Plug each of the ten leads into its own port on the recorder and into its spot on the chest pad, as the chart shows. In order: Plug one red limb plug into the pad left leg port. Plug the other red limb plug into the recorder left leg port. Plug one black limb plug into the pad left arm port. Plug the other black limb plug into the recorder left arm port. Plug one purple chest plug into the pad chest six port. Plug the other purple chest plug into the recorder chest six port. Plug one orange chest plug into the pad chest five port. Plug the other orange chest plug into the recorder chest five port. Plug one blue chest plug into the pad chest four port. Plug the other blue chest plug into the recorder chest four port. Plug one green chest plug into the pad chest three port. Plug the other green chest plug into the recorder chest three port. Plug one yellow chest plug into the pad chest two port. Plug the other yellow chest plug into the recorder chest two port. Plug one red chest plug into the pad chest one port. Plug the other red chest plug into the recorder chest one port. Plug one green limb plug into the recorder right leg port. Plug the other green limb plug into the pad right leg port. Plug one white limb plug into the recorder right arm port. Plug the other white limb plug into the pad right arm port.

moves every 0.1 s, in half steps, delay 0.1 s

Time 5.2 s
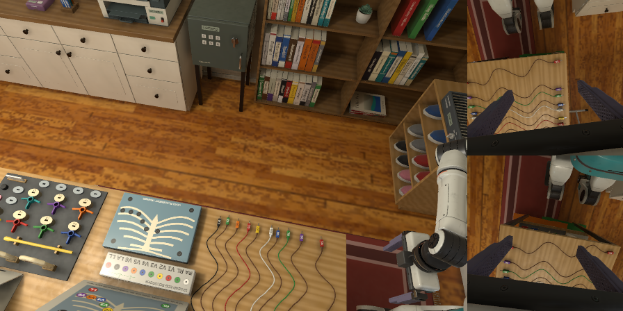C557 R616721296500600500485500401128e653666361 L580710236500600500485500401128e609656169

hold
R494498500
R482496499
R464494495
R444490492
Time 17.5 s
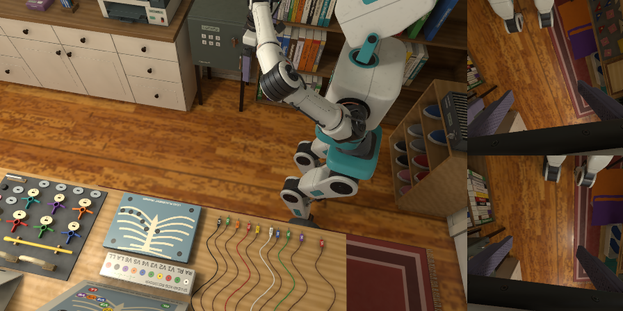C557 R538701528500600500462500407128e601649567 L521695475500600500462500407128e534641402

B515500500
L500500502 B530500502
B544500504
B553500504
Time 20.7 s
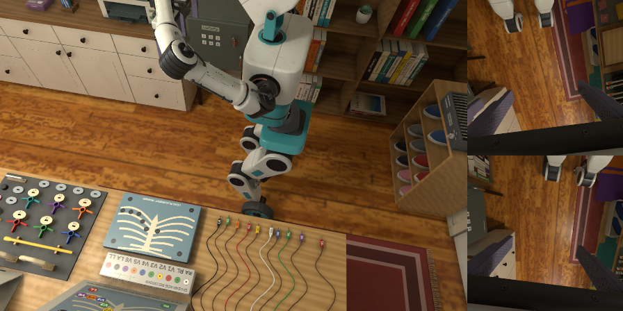C557 R455701546500600500473500404128e515649592 L443695492500600500473500404128e464641422

L498500498 B521501543
R498500498 B524501549
L500500498 B527501555
B529502561
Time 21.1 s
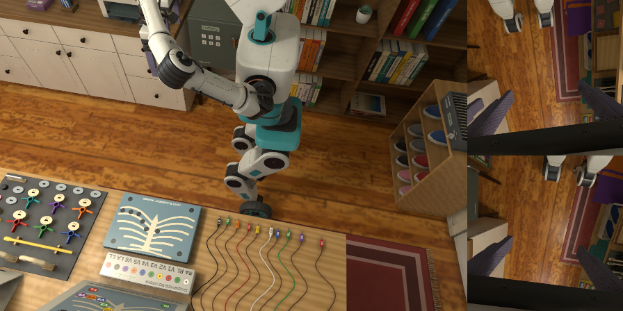C557 R437701534500600500486500401128e492649588 L433695479500600500486500401128e463641413

B531502566
R500500498 B533502569
B535502573
B536503577
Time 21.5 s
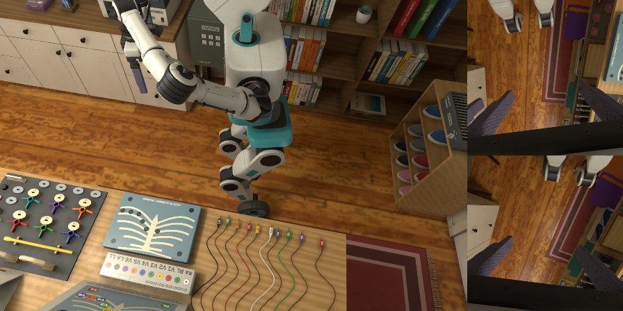C557 R415701511500600500507500400128e459649576 L423695457500600500507500400128e465641399

R500500498 B538503579
B539503581
L500500498 B539503582
B539503583
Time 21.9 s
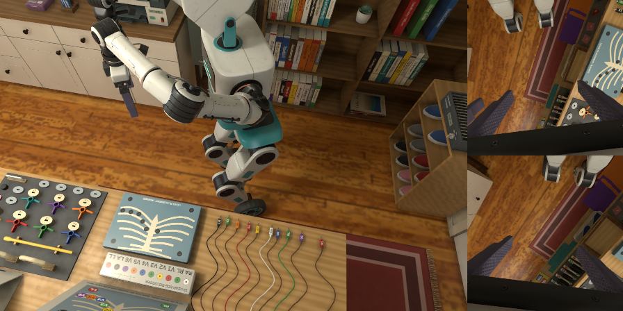C557 R395701479500600500531500405128e422649553 L416695428500600500531500405128e472641382

B539503583
B539503582
B538503580
B537502578
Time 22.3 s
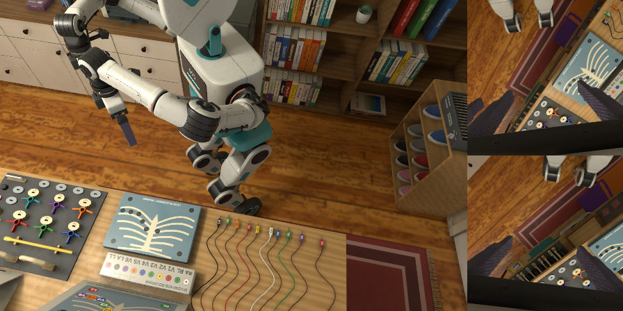C557 R384701443500600500554500416128e392649521 L417695398500600500554500416128e482642368

B536502576
B535502572
B533502568
B530502564
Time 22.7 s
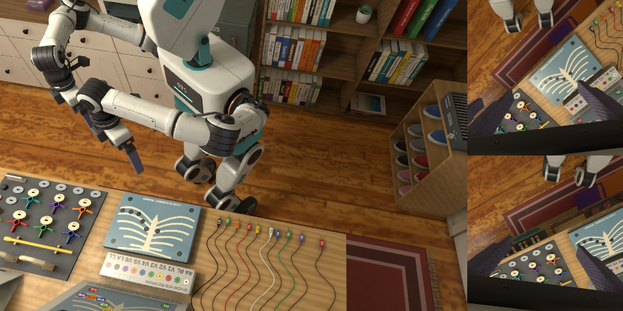C557 R382701408500600500571500430128e371649485 L424695372500600500572500430128e495642357

L500500502 B528502559
B525501553
B523501547
B520501541
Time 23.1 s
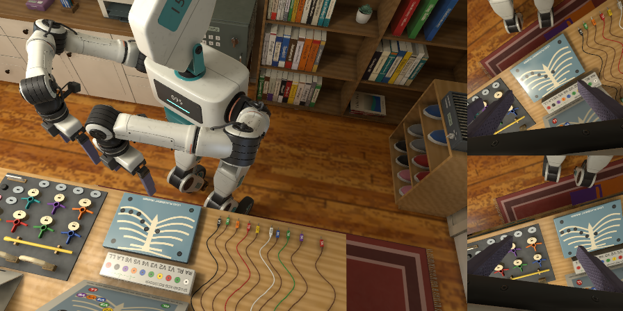C557 R386701381500600500583500444128e361649454 L433696353500600500583500444128e506642351

R500500502 B516501534
B512500527
B509500520
L498498502 B506500513
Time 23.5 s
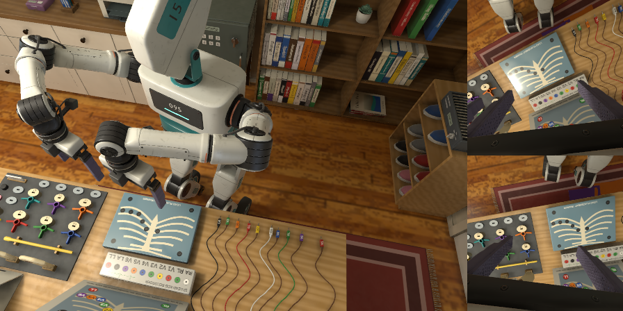C557 R390701367500600500588500452128e358649435 L440696344500600500588500452128e513642348

R498500502 L498500502
hold
hold
hold
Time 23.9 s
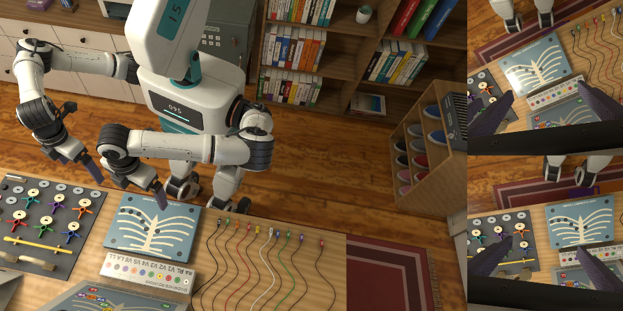C557 R390701365500600500588500453128e358649431 L441695343500600500588500453128e515641348

hold
hold
hold
R498500504502504498500 L504502500500496500460
R493500510504508498500 L508506501498490500460
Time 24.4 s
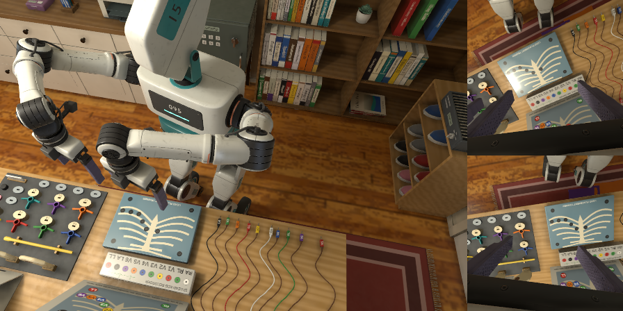C557 R390701365500600500588500453128e357649432 L441696343500600500589500454128e515641348

R489500519506514496500 L516510499496482502460
R484500529508522495500 L524514500496476502460
R479500537513526491500 L530520500496470502460
R477502538515530489500 L532522498496466502460
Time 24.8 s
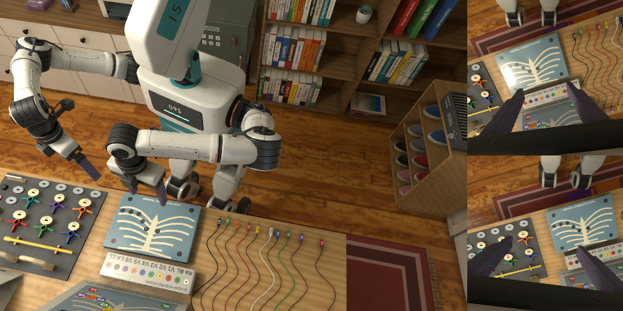C557 R387701370504600505581499442128e356649434 L445698343499600497595500468073e519641348

R477502540513532489500 L534522499494466502460
R479500541513532489500 L534522499494464502476e533492509
R479498541513530487500 L534522501494464500500
R477500536511530487500 L536520501494464500500
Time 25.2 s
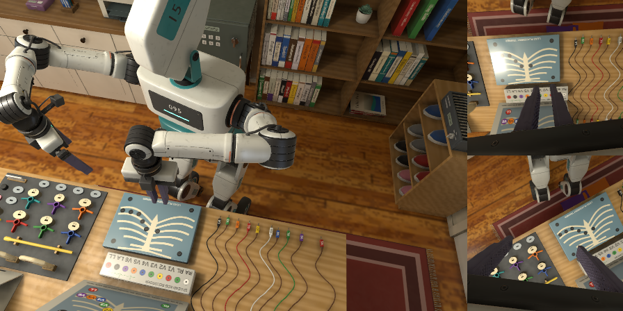C557 R382701379516598513565500424128e351652440 L452703343499600492600500494020e527640349

R477500536509532487500 L536522499494466500500
R479500539509532485500e481512545 L536522501494466500500
R479498537509530485500 L536522501494464498500
R479498537507530484500 L534520499494464498500
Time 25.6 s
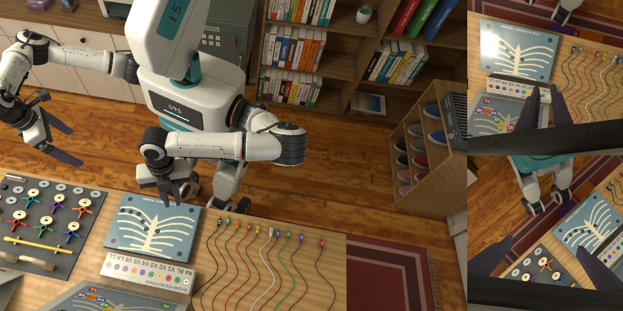C557 R378701387530594514545499411128e347655449 L460708343502599487598500521020e533640350

R477500534507532484500 L536522499494464498500e515492511
R477500534507532484500 L536522501494464496500e515490513
R479498535505530482500 L536522503494466496500
R480498533503530482500 L536522501494466496500
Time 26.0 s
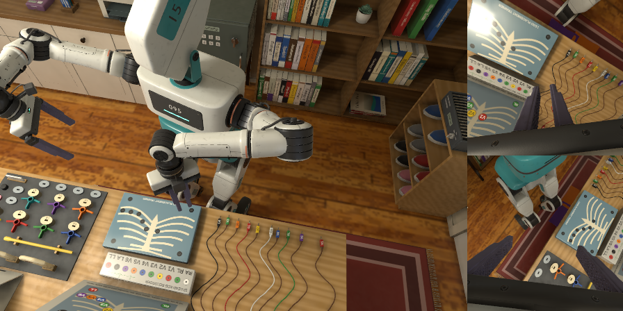C557 R373701395544589510522500402128e343660459 L468713343508598484588500547020e537638352

R478498532501530484500 L538522501494464496500
R478498532501530484500 L538520501494464496500
R478498532501532482500 L536520501496466496500
R478498530499532482500 L536522503496466496500
